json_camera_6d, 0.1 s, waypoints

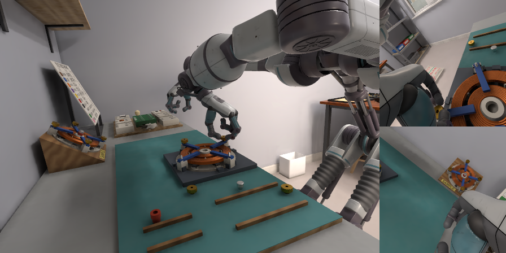R -50 -69 1064, 9 97 24, -88 20 -44, 17, tips 24 32 133, 26 85 135, 9 55 92. L 124 46 768, 10 96 25, -88 -3 47, 5, tips 30 -40 133, 28 -76 135, 9 -56 79. Base. Camera 313, -9 -97 -25
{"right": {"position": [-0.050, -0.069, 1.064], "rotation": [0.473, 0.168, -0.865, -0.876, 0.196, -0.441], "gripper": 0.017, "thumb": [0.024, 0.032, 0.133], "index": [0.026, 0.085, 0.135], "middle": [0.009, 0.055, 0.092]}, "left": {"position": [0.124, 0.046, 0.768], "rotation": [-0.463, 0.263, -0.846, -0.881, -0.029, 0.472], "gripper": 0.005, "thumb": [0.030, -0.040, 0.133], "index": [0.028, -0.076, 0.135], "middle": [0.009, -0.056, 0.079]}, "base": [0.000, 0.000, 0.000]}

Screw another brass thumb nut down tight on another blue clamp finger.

{"right": {"position": [-0.050, -0.068, 1.064], "rotation": [0.469, 0.170, -0.867, -0.878, 0.194, -0.437], "gripper": 0.018, "thumb": [0.023, 0.031, 0.133], "index": [0.025, 0.084, 0.135], "middle": [0.009, 0.055, 0.092]}, "left": {"position": [0.124, 0.046, 0.768], "rotation": [-0.467, 0.261, -0.845, -0.879, -0.032, 0.476], "gripper": 0.000, "thumb": [0.026, -0.053, 0.126], "index": [0.029, -0.063, 0.128], "middle": [0.009, -0.055, 0.079]}, "base": [0.000, 0.000, 0.001]}
